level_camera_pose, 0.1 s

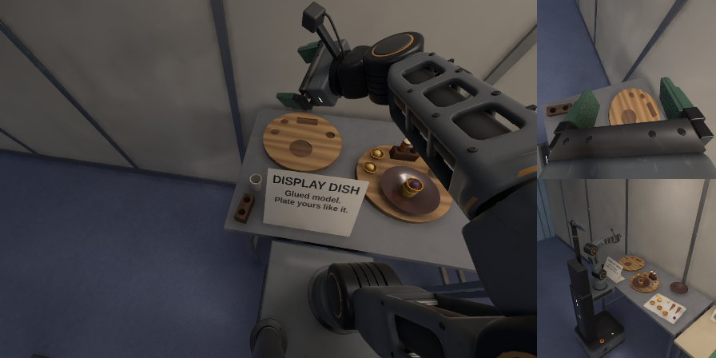R 58 240 406, -64 43 64, 43 -49 76, 94. Base. Head 9 57. Camera 643, 0 84 54, 100 0 0
R515560351436543564543451576094 B500500500 E500500

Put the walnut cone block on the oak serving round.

R512565351435552556518439577094
